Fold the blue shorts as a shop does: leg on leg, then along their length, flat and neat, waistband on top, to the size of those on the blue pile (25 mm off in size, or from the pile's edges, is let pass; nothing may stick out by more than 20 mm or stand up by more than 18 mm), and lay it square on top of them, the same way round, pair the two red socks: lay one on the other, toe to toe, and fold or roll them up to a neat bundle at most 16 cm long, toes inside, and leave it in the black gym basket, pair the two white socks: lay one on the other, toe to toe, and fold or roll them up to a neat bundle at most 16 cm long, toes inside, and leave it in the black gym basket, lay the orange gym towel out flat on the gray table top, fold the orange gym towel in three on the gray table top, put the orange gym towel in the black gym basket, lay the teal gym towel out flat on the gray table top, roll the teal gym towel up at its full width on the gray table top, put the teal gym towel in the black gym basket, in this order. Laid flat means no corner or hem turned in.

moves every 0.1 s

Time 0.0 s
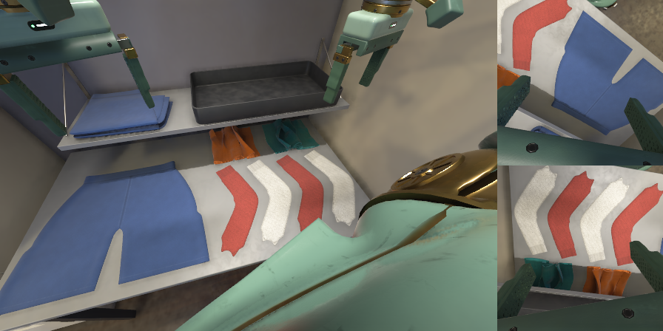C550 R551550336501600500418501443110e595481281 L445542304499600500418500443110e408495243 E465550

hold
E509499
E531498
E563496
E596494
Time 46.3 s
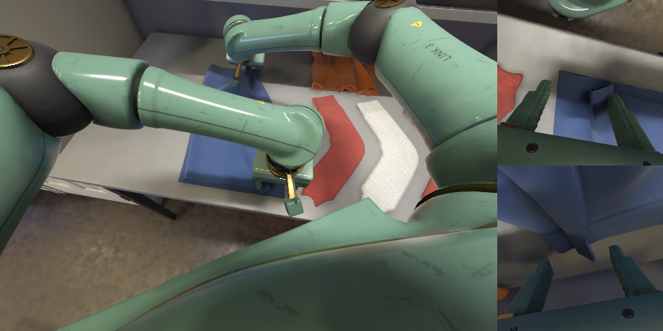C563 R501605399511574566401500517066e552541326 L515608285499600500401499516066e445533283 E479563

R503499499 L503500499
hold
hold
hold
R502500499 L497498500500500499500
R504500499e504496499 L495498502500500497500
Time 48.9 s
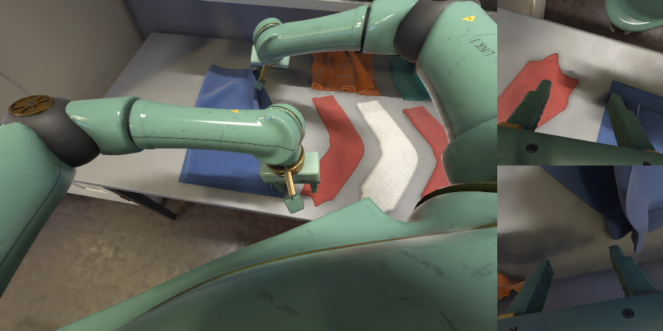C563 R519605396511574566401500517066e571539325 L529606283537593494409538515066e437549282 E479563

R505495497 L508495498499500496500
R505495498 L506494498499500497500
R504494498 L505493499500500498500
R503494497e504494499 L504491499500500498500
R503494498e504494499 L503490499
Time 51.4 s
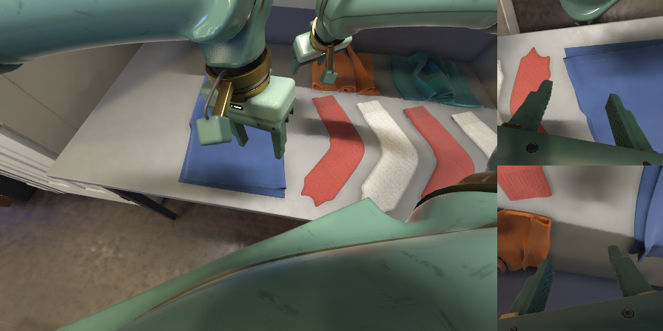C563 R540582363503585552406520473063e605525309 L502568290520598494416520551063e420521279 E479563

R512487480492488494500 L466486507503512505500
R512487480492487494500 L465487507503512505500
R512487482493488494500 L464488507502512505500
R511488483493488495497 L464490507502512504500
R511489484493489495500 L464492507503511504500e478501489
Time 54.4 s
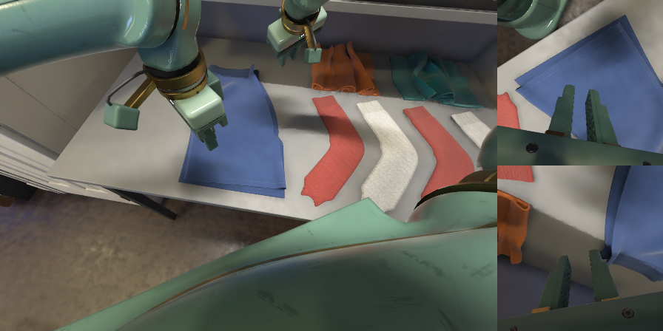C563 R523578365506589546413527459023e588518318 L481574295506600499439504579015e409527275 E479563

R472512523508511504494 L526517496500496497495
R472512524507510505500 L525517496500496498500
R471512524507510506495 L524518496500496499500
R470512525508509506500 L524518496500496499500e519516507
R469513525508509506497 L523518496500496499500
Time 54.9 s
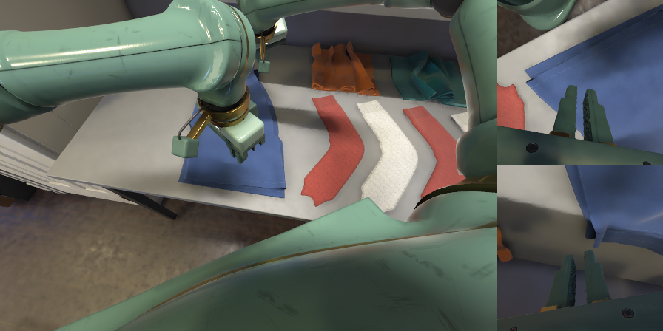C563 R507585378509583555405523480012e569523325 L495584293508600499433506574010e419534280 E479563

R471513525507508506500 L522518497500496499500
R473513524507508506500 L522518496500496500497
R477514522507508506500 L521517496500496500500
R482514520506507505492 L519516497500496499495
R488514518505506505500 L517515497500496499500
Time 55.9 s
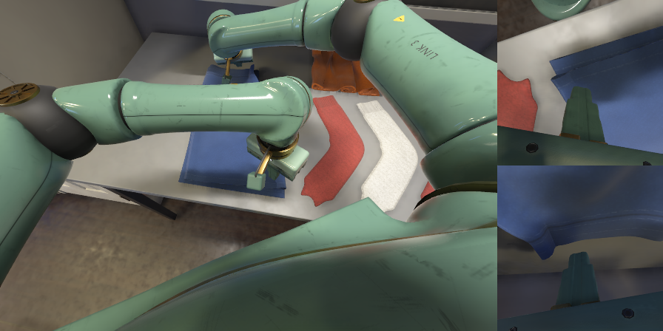C563 R491603398511575566401511504000e543539325 L514602290508600499424507564000e438545282 E479563

R501510503 L505504499
L502501499
hold
hold
hold
R502500499
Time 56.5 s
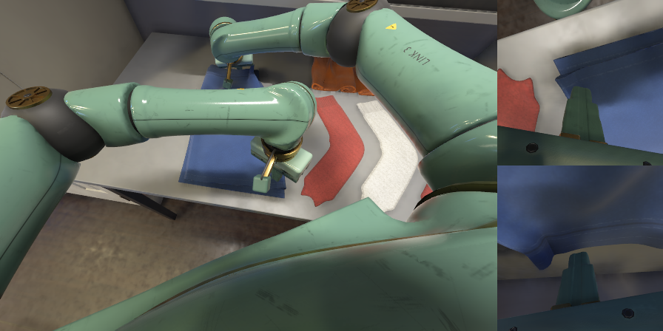C563 R491606399510574566401511503000e542541325 L516603290508600499423507563000e439546282 E479563

R504501498
R506501498500500499500
R506501499
R506500499
R505501498
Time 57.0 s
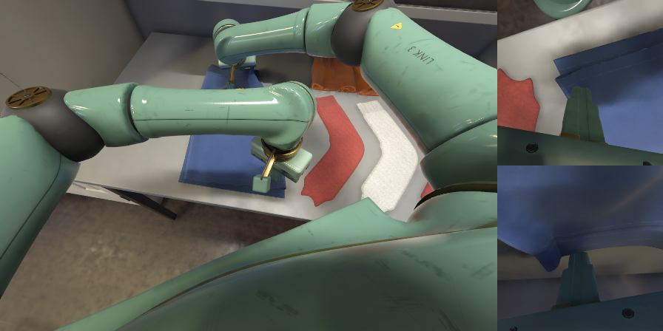C563 R494607399511574566401512503000e545541326 L516603290508600499423507564000e439546282 E479563

R505501498
R506501499
R506500499
R505500498
R505500499
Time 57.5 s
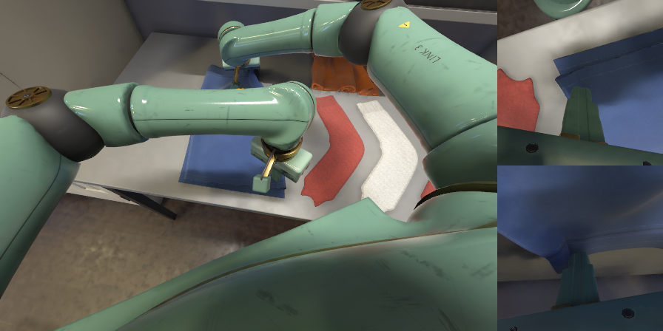C563 R497607398511574566401512503000e548541326 L516603290508600499423507564000e439546282 E479563

R506500499
R506500498
R505500499
R505500499
R505501498
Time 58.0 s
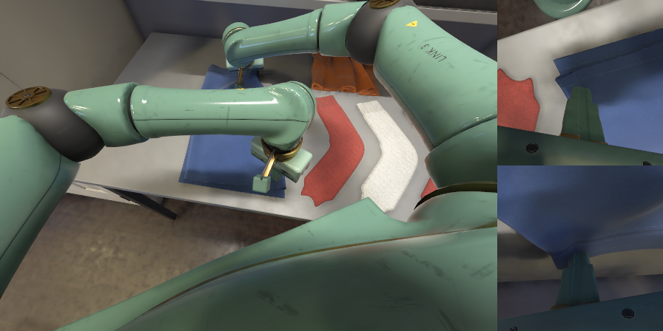C563 R500608398511574566401512503000e551540326 L516603290508600499423507564000e439546282 E479563

R506501499
R506500499
R505500499
R505500499
R506501499
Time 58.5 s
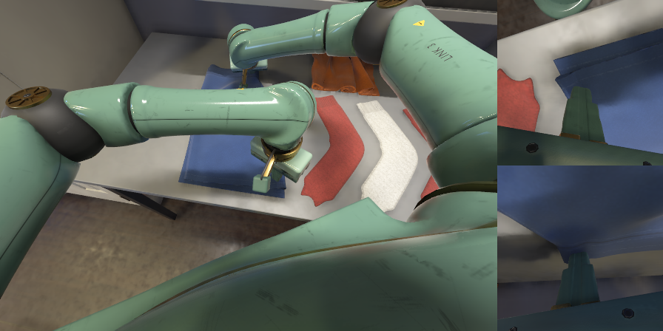C563 R503608397511574566401512503000e554540326 L516603290508600499423507564000e439546282 E479563

R506501499
R506501498
Re502496500
R502500499
hold
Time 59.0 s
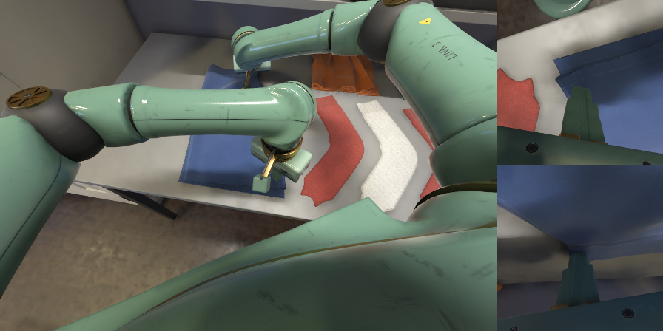C563 R505609397511574566401512503000e556540326 L516603290508600499423507564000e439546282 E479563

hold
hold
hold
R500501500
R501503500
R502503499
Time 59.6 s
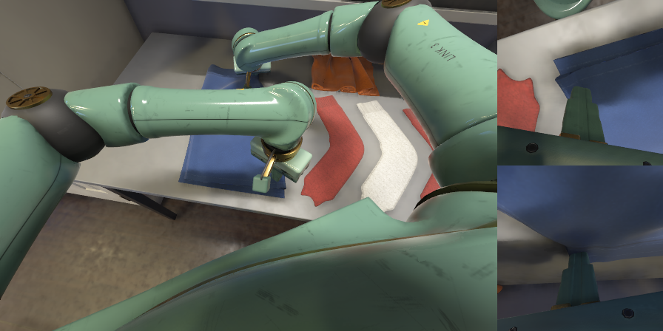C563 R505610397511574566401512503000e556540326 L516603290508600499423507564000e439546282 E479563

R503503499
R502503499
R501503500
hold
hold
R503493499500500499500
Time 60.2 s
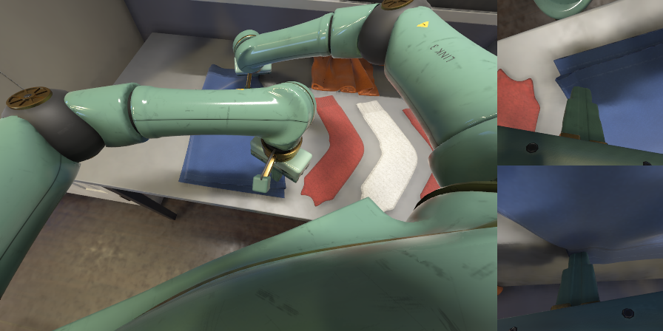C563 R506611397511574566401511503000e556541327 L516603290508600499423507564000e439546282 E479563

R506485497
R507480495
R507480492499500500500
R508484488497500500500
R510489482495500500500
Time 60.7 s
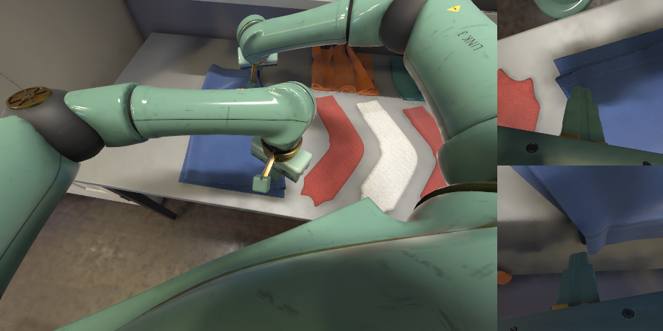C563 R510602393511576565401512503000e563535326 L516603290508600499423507564000e439546282 E479563

R512490475495500501500
R514490468494500501500e524486496
R515492462494500501500e526485494
R515495459494500500500
R513497459493500500500
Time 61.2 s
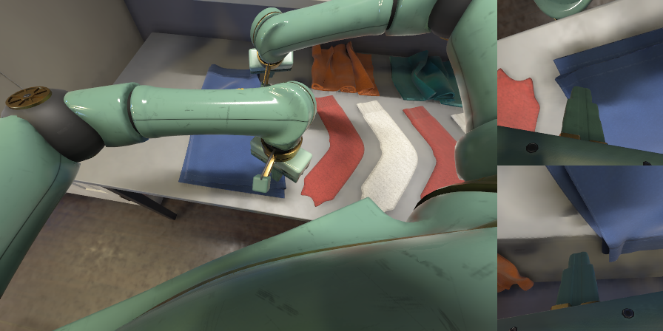C563 R517598375509582557401510501000e577529324 L516603290508600499423507564000e439546282 E479563

R510500461492500501500
R508503464492501501500
R507507465492501501500
R505511467492500501500
R504513469492500501500
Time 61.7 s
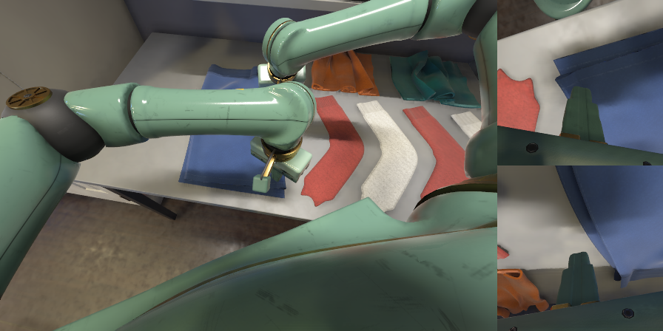C563 R521600355507589545400508500000e585528321 L516603290508600499423507564000e439546282 E479563

R503514472493500500500
R502514475494500500500
R501513478494500501500
R500511482495500501500e501501500
R500506489
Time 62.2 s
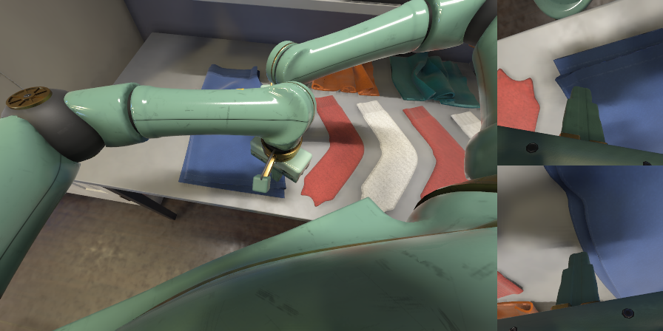C563 R522607342506594534400506499000e586530320 L516603290508600499423507564000e439546282 E479563

hold
R500500499
hold
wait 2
R500501500
R499504500
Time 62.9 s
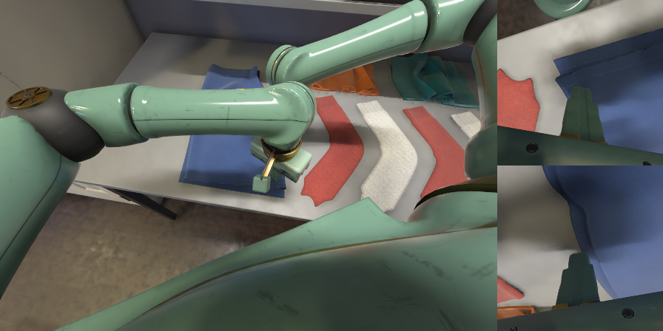C563 R522608342506594534400506499000e586530321 L516603290508600499423507564000e439546282 E479563

R499507499
R500507499
R500505500
R500504500
R500503499
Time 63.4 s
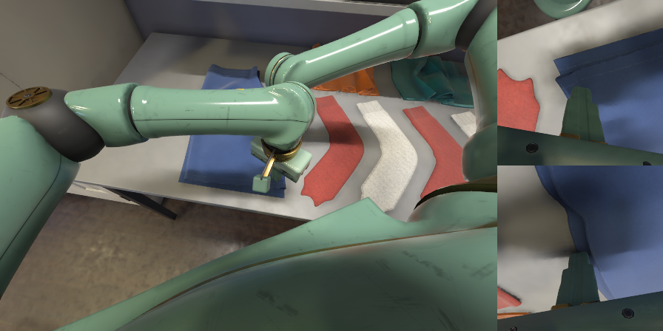C563 R522612341506594534400506499000e585532321 L516603290508600499423507564000e439546282 E479563

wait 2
R500500500
hold
L500501499
L500503499
R500501499 L500505499
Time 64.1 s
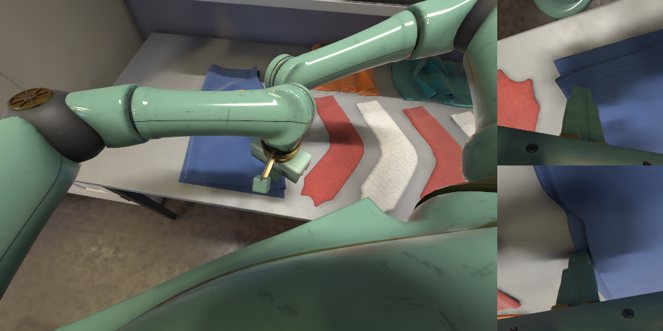C563 R522612341506594534400506499000e585532321 L516604290508600499423507564000e439547282 E479563

L500505500
L500505500e499508499
R501501500 L500505500
L500505500
L500505500
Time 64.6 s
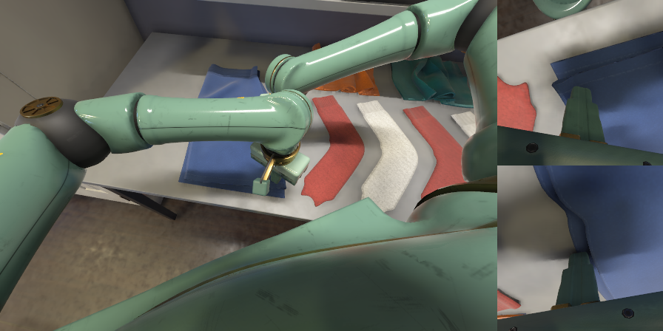C563 R522612341506594534400506499000e585532321 L516607290508600499423507564000e439549282 E479563

L500505499
L500505500
L500505500
L500505499
L500504499
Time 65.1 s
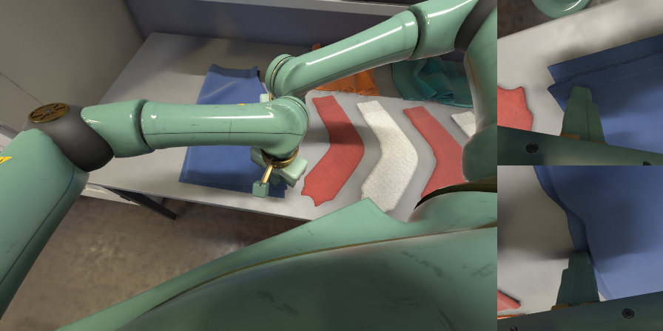C563 R522612341506594534400506499000e585532321 L516610290508600499423507563000e439552281 E479563

L500504500
L500504500
L500504500
L500504500
L500499500
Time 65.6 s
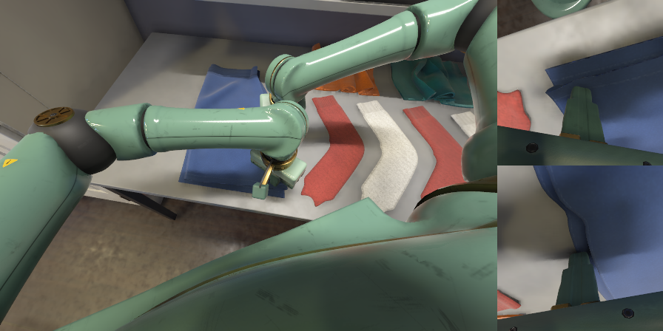C563 R522612341506594534400506499000e585532321 L516612290508600499423507564000e439553281 E479563

hold
hold
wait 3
L500500499
L499500497
L497500495
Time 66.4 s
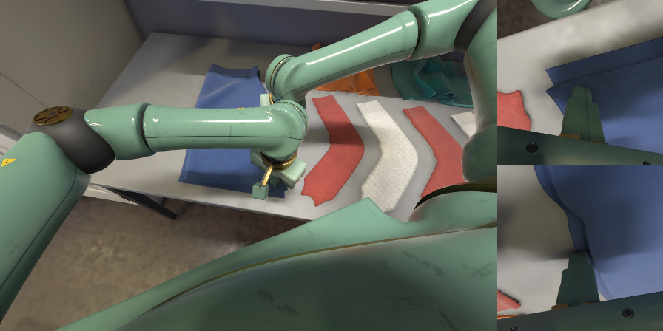C563 R522612341506594534400506499000e585532321 L515611290508600499423507564000e439552281 E479563

L496500494
L496500493
L497500493
L497500494
L497500494
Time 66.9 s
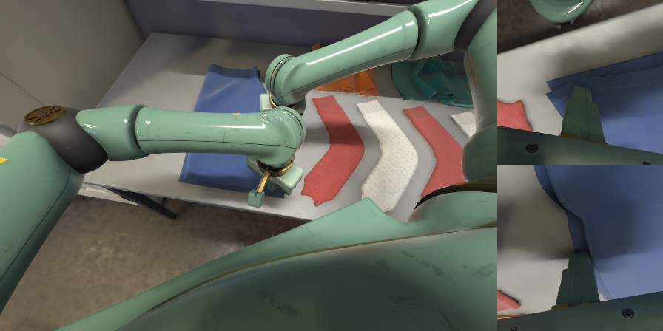C563 R522612341506594534400506499000e585532321 L513611286508600499423507564000e437552281 E479563

L497500495
L498500497
hold
hold
R500500500 L500499499
R500495500e502500498 L500494499e500483500
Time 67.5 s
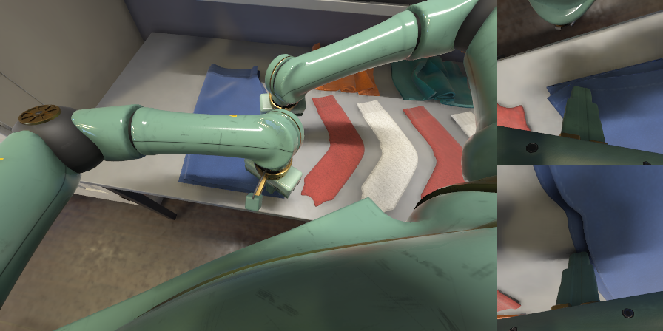C563 R522612341506594534400506499000e585532321 L513611285508600499423507563000e436552281 E479563

R500486499e504497494 L500486499e502466499
R501477499e504490492 L501479499e503458497
R501473499e504486492 L501474499e503457496
R500474499e504486493 L500474499e502460495
R499478500e502486493 L500477500e502467494
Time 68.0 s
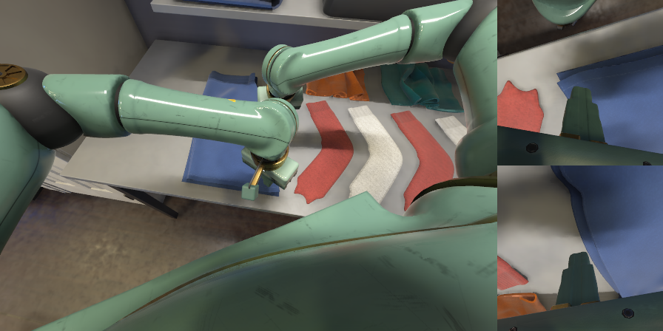C563 R520610346506594534400506499000e585538322 L511609290508600499423507564000e436541284 E479563

R500480500e501486494 L500480500e502471494
R500480499e501486494 L500480499e502472494
R500481499e501487494 L500480499e502474494
R499480500e501487494 L500480500e502473494
R500485500e501490494 L500485500e503476494
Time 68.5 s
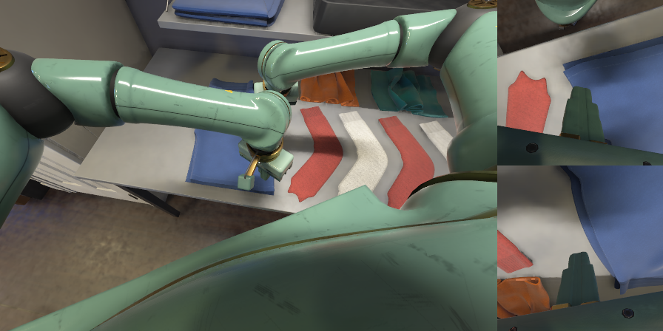C563 R518611351506594534400507499000e584542323 L509610294508600499423507563000e435537285 E479563

R500493500e501497495 L500492500e502483496
Re501502497 Le501492498
hold
hold
hold
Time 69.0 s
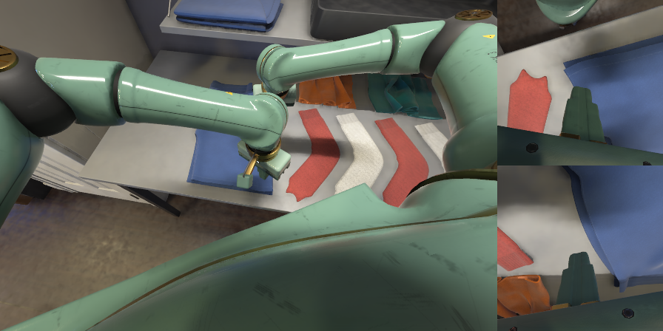C563 R518614352506594534400507499000e584545323 L509612295508600499423507564000e436536285 E479563

hold
E508492
E531471
E558445
E576428
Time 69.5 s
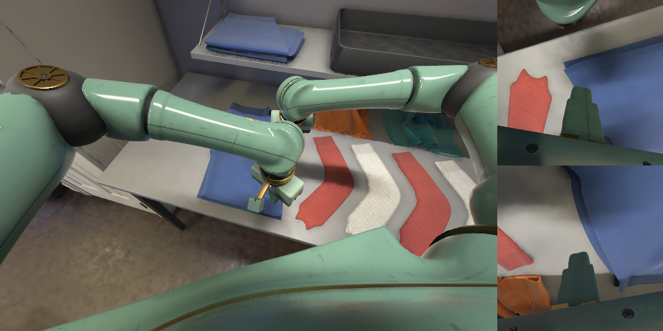C555 R536617345511594533401507514000e597548307 L518615291508600498434507574000e445539292 E488555

E573431
E549454
hold
hold
hold
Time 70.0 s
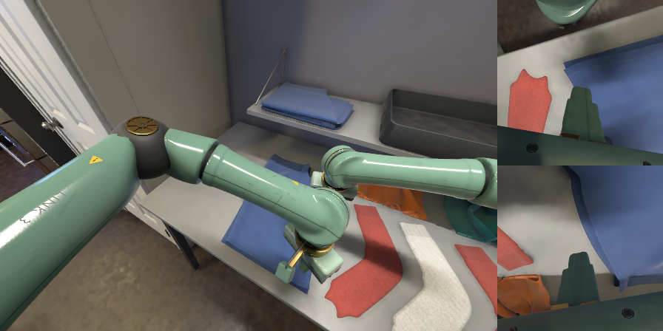C543 R560621332518594530407507535000e611552281 L531620283507600496451507587000e460544300 E500543

hold
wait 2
R500499497499497500500 L496499500500501500500
R499499494497494500510 L493499501500502500510
R498498493497492499507 L491499502500502500507
R498498493497490499507 L489500503500502500509
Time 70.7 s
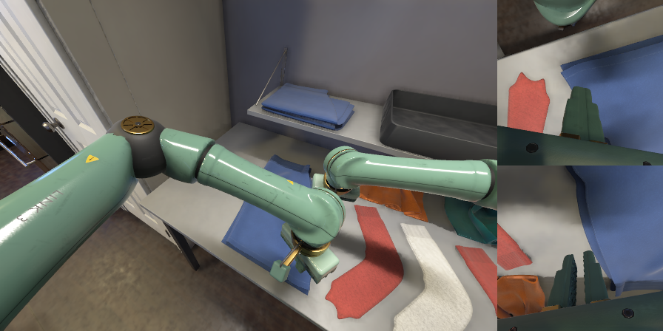C543 R560621330516595528404508528005e612552281 L529620283507600496453507588000e457544300 E500543

R499498492497490499500 L488500503500503500500
R499498491496489499503 L488499502501503501510
R499498491496488499500 L487499503501503501500
R498498490496488499504 L486500504500503500504
R497498490496487498500 L485500504500504500500
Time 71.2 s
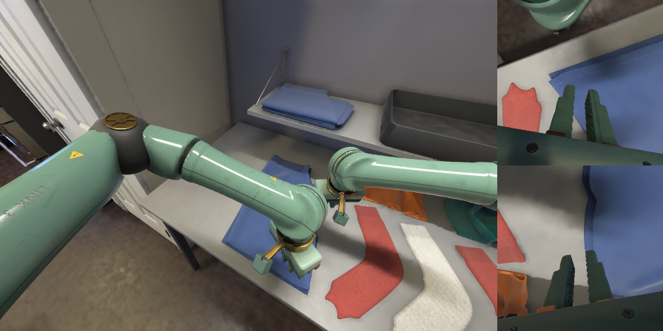C543 R559620325512596525401511505015e614552279 L522620285507600496458506591014e450543302 E500543

R498497490495486498504 L484499504501504501503
R498497489495486499500 L484499504501504501500
R498498489495485499504 L484499504500504501505
R498499489495485498500 L483499504500504501500
R498499489494485498505 L482500505501504501504
